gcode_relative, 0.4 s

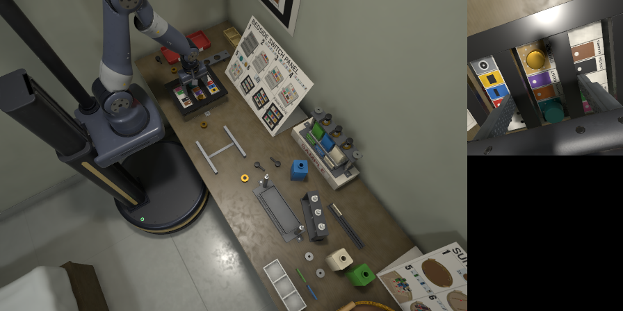R 372 27 90, -1 0 -100, -100 0 1, 89. Base. Camera 132 -761 1122, 19 37 -91, 86 -51 -3

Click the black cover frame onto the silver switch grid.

G91 G1 X-0.1 Y-0.7 Z-8.8 A0.0 B0.0 C0.0 S78.8
